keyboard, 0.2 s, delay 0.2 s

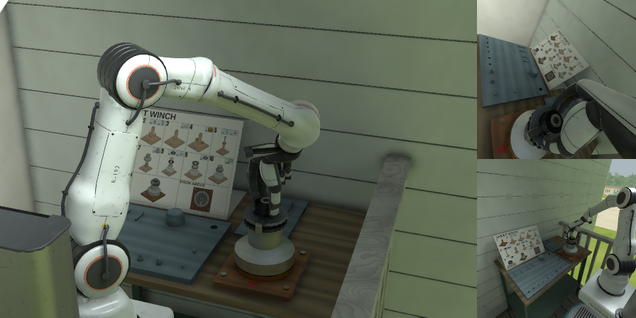R 74 750 1382, 2 100 1, -34 -1 94, 68, tips 21 22 176, 33 111 178, 9 111 178, -14 57 94, -30 55 84. Base. Camera 952, 0 42 91, 100 -1 0

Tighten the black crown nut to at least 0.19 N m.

> q17 x16 thumb 0 3 0 index 0 -4 0 middle 0 -3 0
